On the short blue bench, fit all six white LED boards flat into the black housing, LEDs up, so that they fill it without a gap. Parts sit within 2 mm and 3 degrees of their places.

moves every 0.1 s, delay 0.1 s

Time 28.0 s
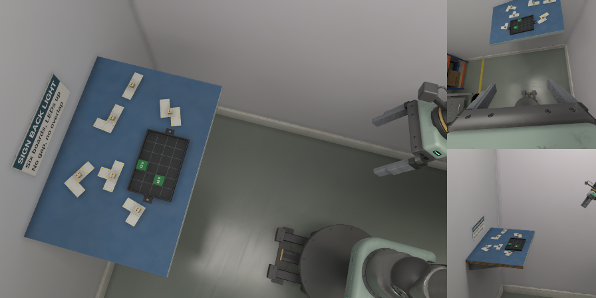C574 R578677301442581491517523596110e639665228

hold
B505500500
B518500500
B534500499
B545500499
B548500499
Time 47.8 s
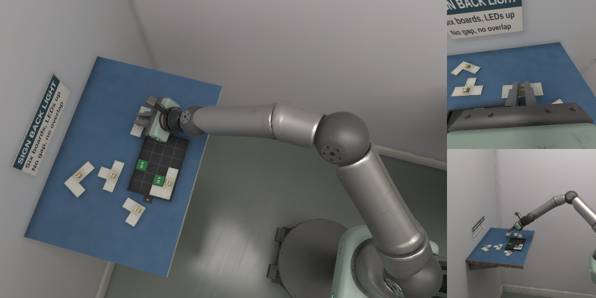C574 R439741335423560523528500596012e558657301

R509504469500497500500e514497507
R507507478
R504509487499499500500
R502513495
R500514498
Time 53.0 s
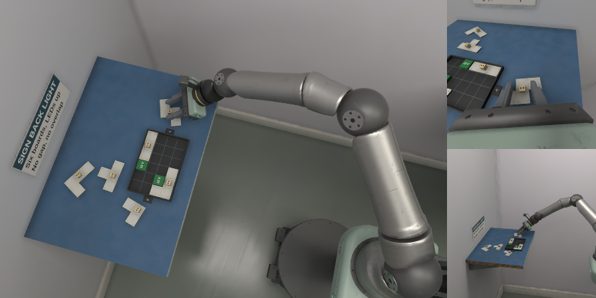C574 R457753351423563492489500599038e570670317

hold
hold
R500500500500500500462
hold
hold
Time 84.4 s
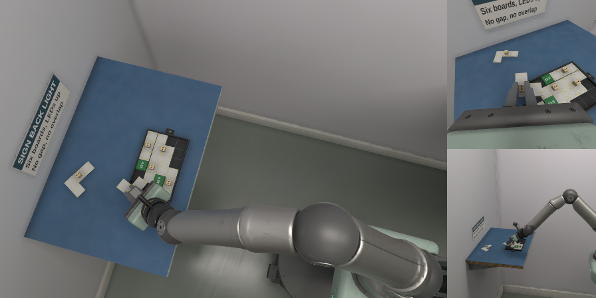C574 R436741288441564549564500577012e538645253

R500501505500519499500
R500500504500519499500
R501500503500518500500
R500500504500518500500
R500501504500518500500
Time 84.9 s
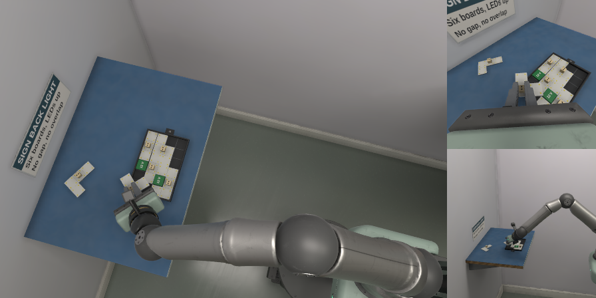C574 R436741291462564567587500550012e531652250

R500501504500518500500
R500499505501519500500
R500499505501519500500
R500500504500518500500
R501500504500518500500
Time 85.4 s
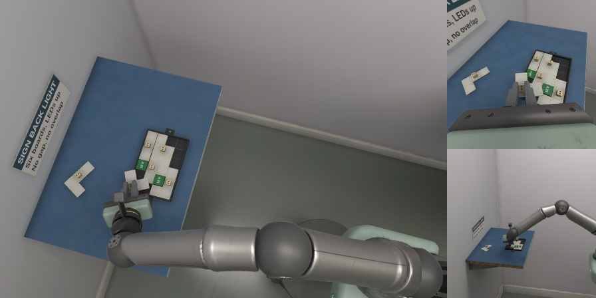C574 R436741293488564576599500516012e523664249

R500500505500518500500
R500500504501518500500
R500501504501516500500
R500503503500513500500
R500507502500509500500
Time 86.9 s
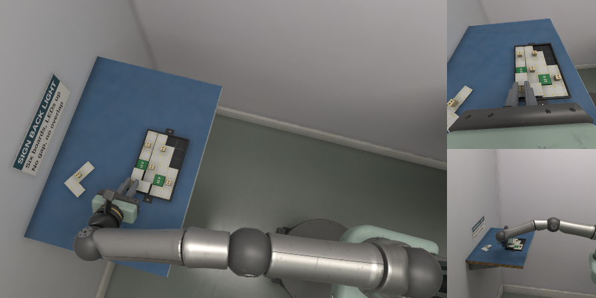C574 R436748295519564574597499476012e513690248

hold
hold
R500500500
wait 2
R500501500
R500502500
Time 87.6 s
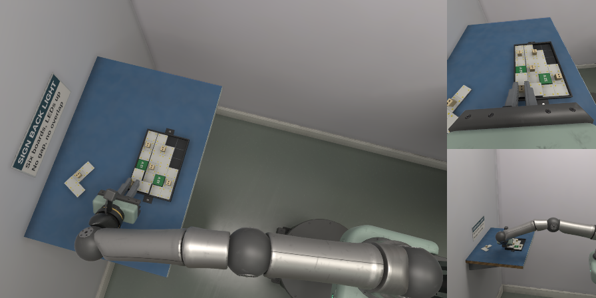C574 R436749295519564574597499476012e513690248

R500504500
R500505500
R500505500
R500504500
R500503500
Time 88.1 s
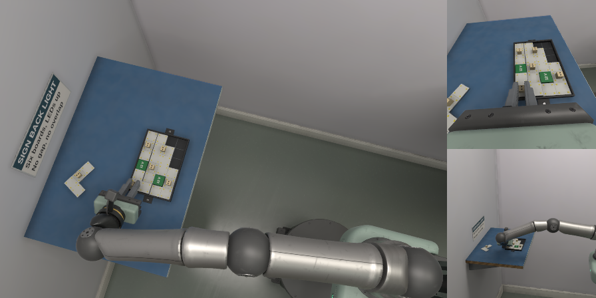C574 R436751296519564574597499476012e513691248

R500503500
hold
hold
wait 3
R500500500500500500511
hold
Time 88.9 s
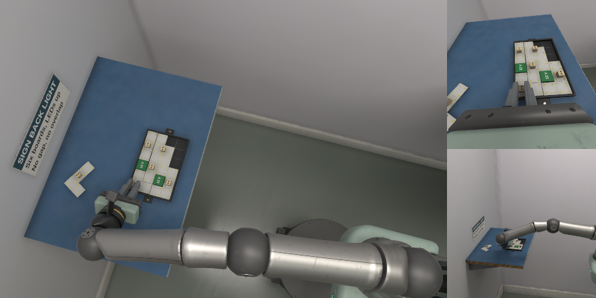C574 R436752296519564574597499476014e513692248

hold
hold
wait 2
R500493500
R499486500
R497482500500498500500
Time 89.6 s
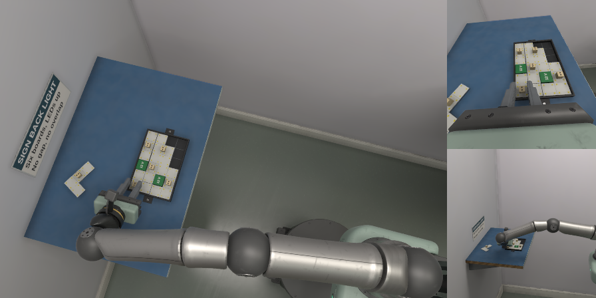C574 R436749296519564574597499476023e513690248

R493483501500494500515
R487485502500490500500
R483489503500488500500
R479494503501485500500
R477498503501484500500
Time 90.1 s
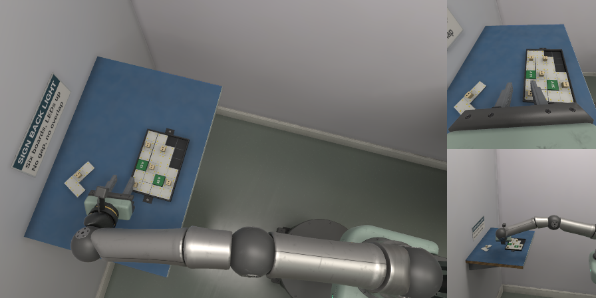C574 R429742297504564577600499495038e514685248

R477500503500483500500
R476500503500483501500
R477499503501483501500
R477500503501483500500
R477500503500483500500
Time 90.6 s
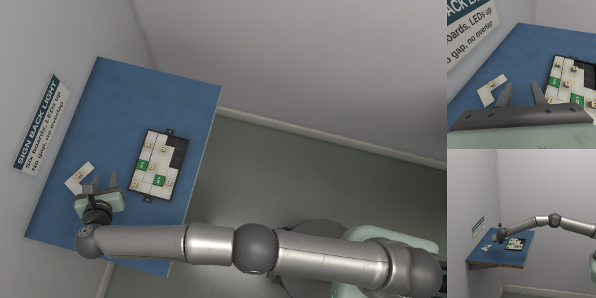C574 R416742298479563575596499527038e515683251

R477500503500483501500
R477500503500483501500
R477500503501483501500
R477500503501483501500
R477501502500483501500
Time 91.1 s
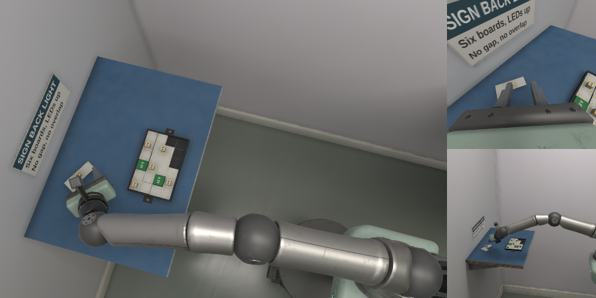C574 R403742299456562565582499557038e516683255

R480506503500485500500
R483512502500487500500
R488513501500491501500
R494511500500495501500
R497506500
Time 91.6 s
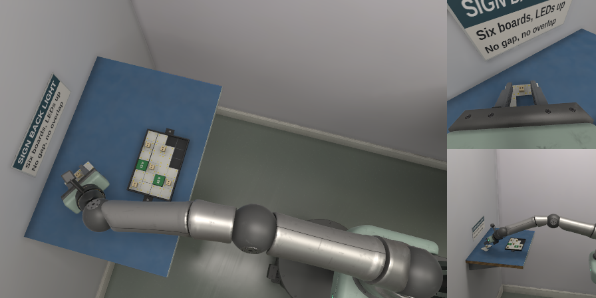C574 R395747300443562554569500573038e515688260

hold
hold
hold
R498506502
R496512504
R496513504
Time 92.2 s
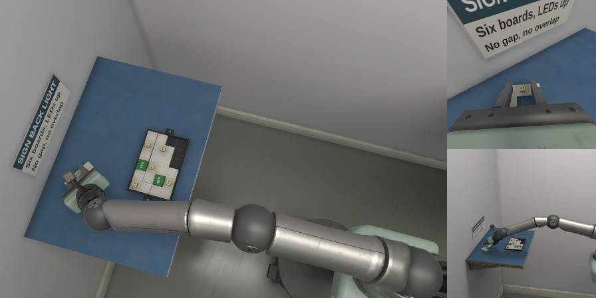C574 R394750301443562554569500573038e515692260

R498509503
R499504501
R500502500
hold
R500500500500500500462
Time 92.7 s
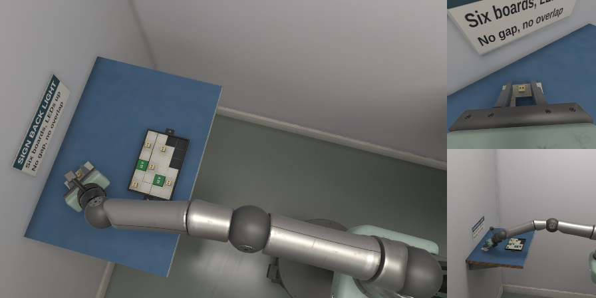C574 R393753302443562554569500573038e514695260

hold
R500500500
hold
hold
hold
R500492500
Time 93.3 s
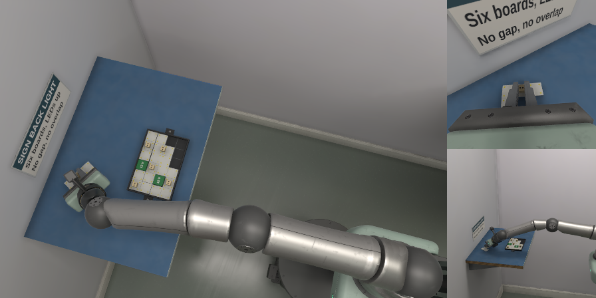C574 R393753302443562554569500573012e514695260

R502484499500501500500
R507479494500503500500
R513479489500505500500
R522481481500507500500e508459484
R530486475500510499500
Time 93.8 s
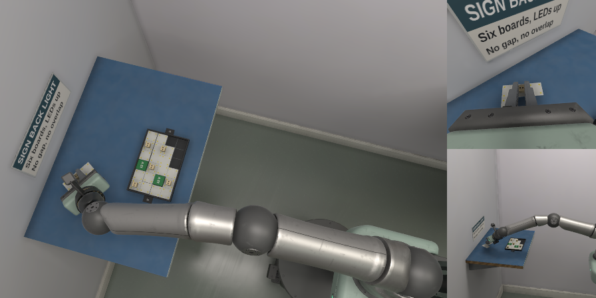C574 R399743297446561558574501568012e517681257

R536492471500513499500
R539498468500515500500
R541500467500515500500
R540501467500515499500
R535502471500514499500
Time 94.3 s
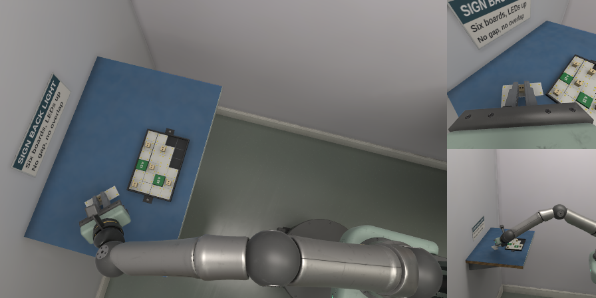C574 R420741280463561570589500546012e523664243

R529504475500511499500
R521507482500508500500
R513511489500505500500
R506520495
R501526498
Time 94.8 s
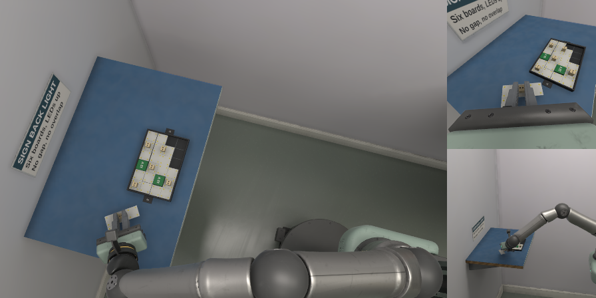C574 R431746272473561574594500535012e523663237

R499520499
R500511499
R500505500
R500504500
R500503500
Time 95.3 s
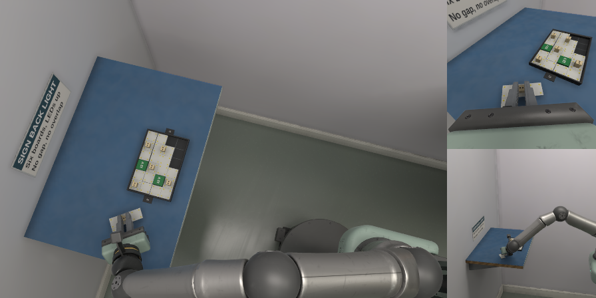C574 R430753272473561574594500535012e521666237

R500501500
hold
hold
R500500500500501500511
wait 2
R500500500
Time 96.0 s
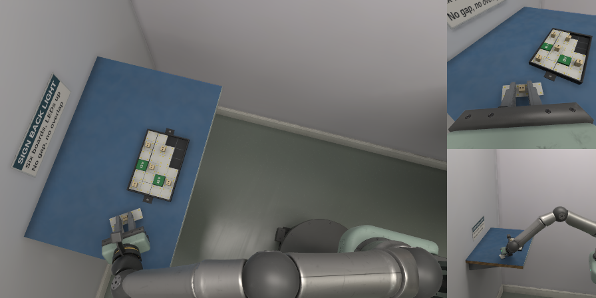C574 R430753272473561574594500534023e521667237

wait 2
R500493500
R500485500500499500500
R500482500500497500500
R500483500500494500515
R500484500500490500500
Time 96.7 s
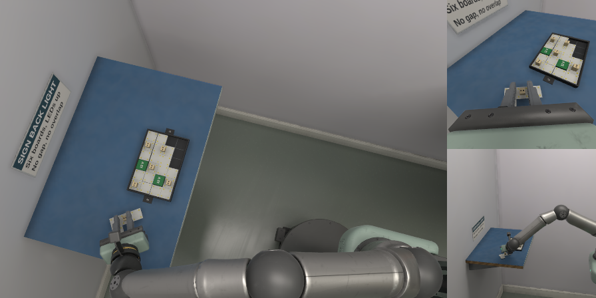C574 R430747272471561573593500537029e524661238

R500485500500487500500
R501491500500484499500
R500497500499482499500
R500499500499482500500
R500500500499482500500
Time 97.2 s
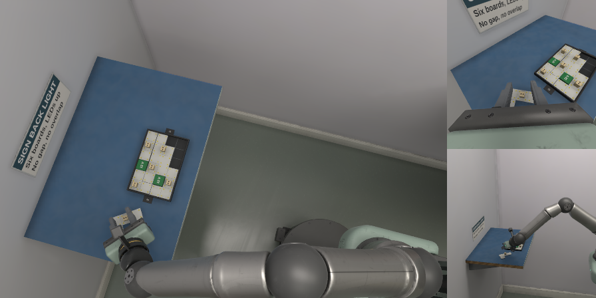C574 R430742272451562562578500562038e532650241

R500501500500482500500
R500500500500482500500
R500500499499481500500
R501500500499481499500
R501500500500482499500
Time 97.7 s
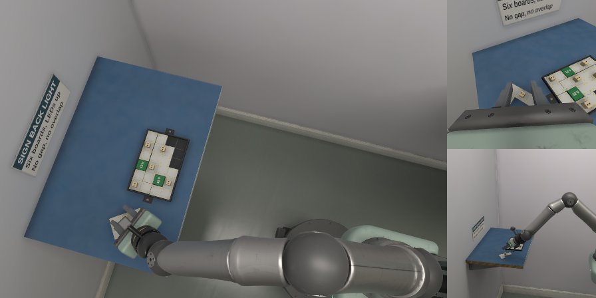C574 R431742271433563540552500586038e538644246

R501501499500482500500
R500500500500482500500
R500499500499482499500
R500500499499481499500
R500500500500481500500
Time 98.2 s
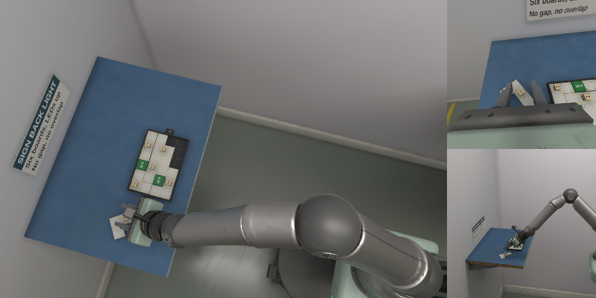C574 R431742271425564515519500598038e543644265

R500500500500481500500
R500499499500481500500
R500499500500481500500
R501501500499482500500
R501507499499484500500
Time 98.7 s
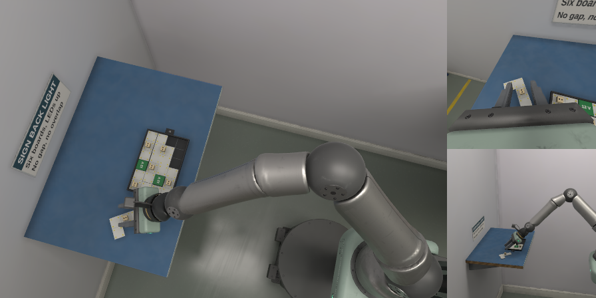C574 R431742271424564488483499599038e549652288

R501512499500487500500
R500512500500491500500
R500510500500495500500
R500506500500498500500
hold
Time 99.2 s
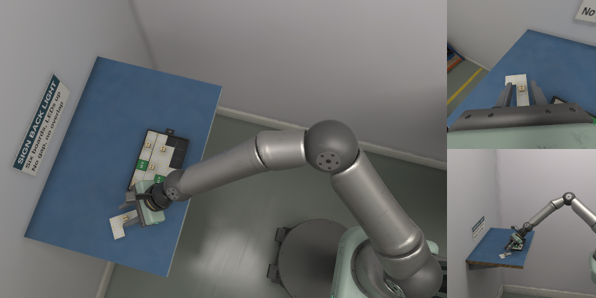C574 R432748271428565474466500594038e549661297

hold
hold
R497507499
R494513497
R494513497500499500500
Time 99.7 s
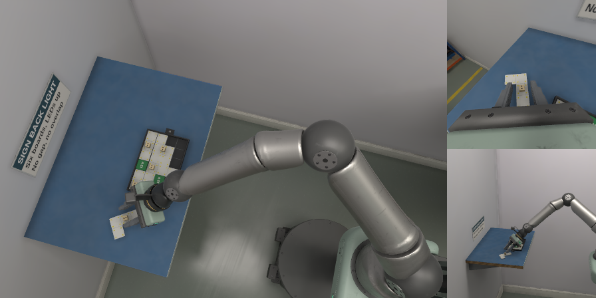C574 R430751270428565474466500594038e547663297

R497508499
R499504500
hold
hold
R500500500500500500462
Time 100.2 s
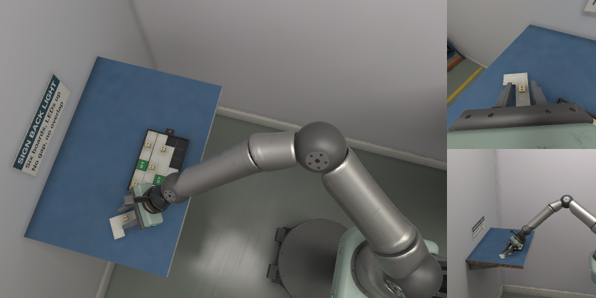C574 R429753270428565474465500594038e546665297

hold
hold
hold
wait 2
R501493501
R501485501500501500500
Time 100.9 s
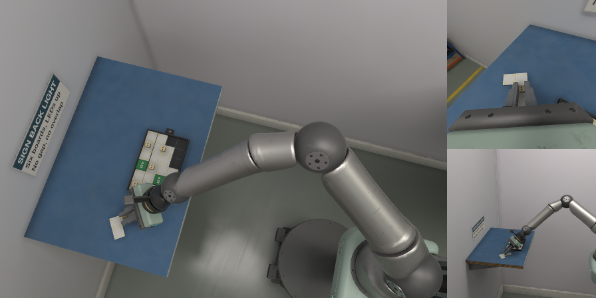C574 R430752270428565474465500594012e546664297

R502479502500504500500
R503478505500506500500
R505481509500510500500
R507486511500513500500
R509493512500516500500
